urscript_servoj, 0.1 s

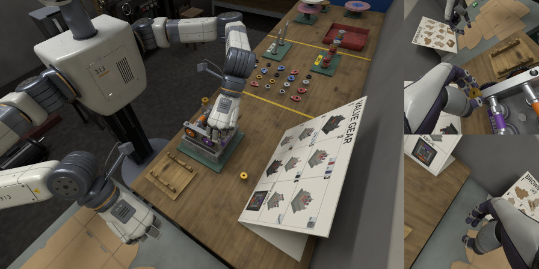R joints 105 65 -98 112 71 -67 49, 564 -284 135, -1 0 -100, 100 5 -1, 24, tips 15 27 124, 23 66 126, 7 67 125, -9 40 66, -21 39 59. L joints 94 33 -83 90 108 -65 -24, 560 31 161, 0 -1 -100, -19 98 -1, 14, tips 25 -32 124, 25 -65 125, 5 -57 124, -10 -42 56, -22 -41 51. Torso joints 624. Camera 766 -271 657, -40 44 -80, 80 60 -6
servoj([1.8263, 1.1319, -1.7064, 1.9564, 1.2364, -1.1705, 0.8548]) # right
rq_move(190) # right
set_thumb([0.015, 0.027, 0.124]) # right
set_index([0.023, 0.066, 0.126]) # right
set_middle([0.007, 0.067, 0.125]) # right
set_ring([-0.009, 0.040, 0.066]) # right
set_little([-0.021, 0.039, 0.059]) # right
servoj([1.6489, 0.5737, -1.4441, 1.5639, 1.8870, -1.1284, -0.4151]) # left
rq_move(219) # left
set_thumb([0.025, -0.032, 0.124]) # left
set_index([0.025, -0.065, 0.125]) # left
set_middle([0.005, -0.057, 0.124]) # left
set_ring([-0.010, -0.042, 0.056]) # left
set_little([-0.022, -0.041, 0.051]) # left
set_torso([0.624])

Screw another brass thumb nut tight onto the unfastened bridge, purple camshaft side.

servoj([1.8276, 1.1365, -1.7057, 1.9619, 1.2360, -1.1713, 0.8556]) # right
set_thumb([0.015, 0.028, 0.124]) # right
servoj([1.6530, 0.5717, -1.4452, 1.5739, 1.8889, -1.1334, -0.4100]) # left
rq_move(203) # left
set_thumb([0.024, -0.028, 0.124]) # left
set_index([0.025, -0.069, 0.125]) # left
set_middle([0.005, -0.061, 0.124]) # left
set_ring([-0.011, -0.042, 0.056]) # left
set_little([-0.021, -0.041, 0.051]) # left
